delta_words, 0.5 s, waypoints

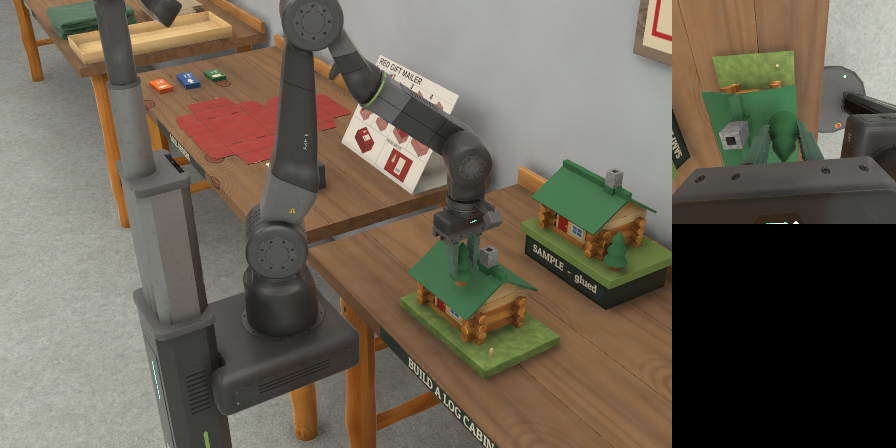R 203 846 1290, 0 100 1, -85 0 -52, 35. Base. Camera 1036, -2 50 87, 100 4 0

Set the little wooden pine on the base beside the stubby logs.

R right 50 down 22 near 69 tipnear 1 cw 1 close 35 B500500500
